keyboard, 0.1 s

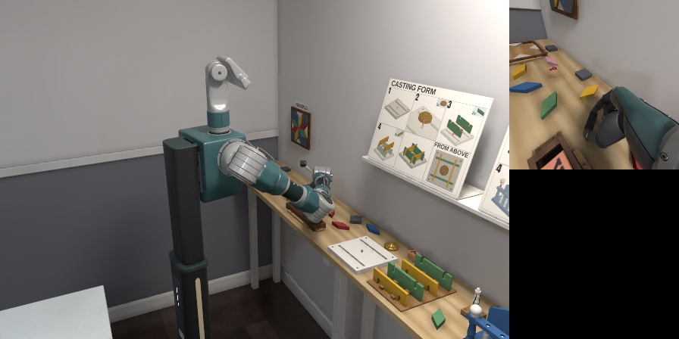R 245 833 1825, -38 88 28, 59 0 81, 22, tips 15 20 124, 15 70 125, 6 44 66, -10 41 58, -21 40 53. Base. Camera 882, -1 36 93, 100 2 0

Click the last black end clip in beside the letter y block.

> a7 r12 s2 e2 x15 middle 0 0 -2 ring 0 0 -1
